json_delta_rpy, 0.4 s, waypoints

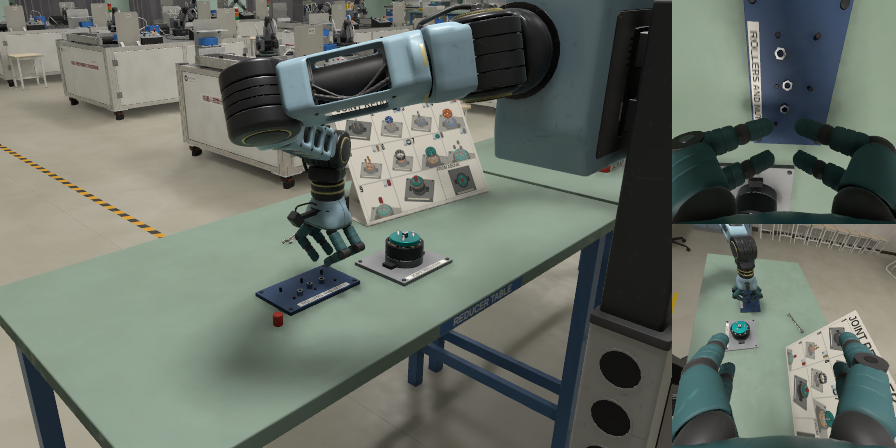R 418 -216 345, 30 76 -58, 95 -22 21, 112, tips 19 -66 131, 19 66 131, -19 66 131, -19 -66 131. L 394 192 41, 0 0 -100, 100 3 0, 17, tips 19 17 109, 19 -17 109, -19 -17 109, -19 17 109. Base. Camera -345 885 525, 67 -64 -37, -70 -72 -1

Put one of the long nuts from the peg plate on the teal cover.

{"right": {"position": {"x": -0.1, "y": -0.2, "z": -0.1}, "ring": {"ring_x": 0.0, "ring_y": 0.1, "ring_z": 0.0}}, "left": {"position": {"x": 2.6, "y": -1.0, "z": -40.1}, "rotation": {"roll": 0.3, "pitch": 0.0, "yaw": 2.2}, "thumb": {"thumb_x": 0.0, "thumb_y": 0.1, "thumb_z": 0.1}, "index": {"index_x": 0.0, "index_y": -0.1, "index_z": -0.2}, "middle": {"middle_x": 0.0, "middle_y": -0.2, "middle_z": 0.1}, "ring": {"ring_x": 0.0, "ring_y": 0.7, "ring_z": 0.0}}}
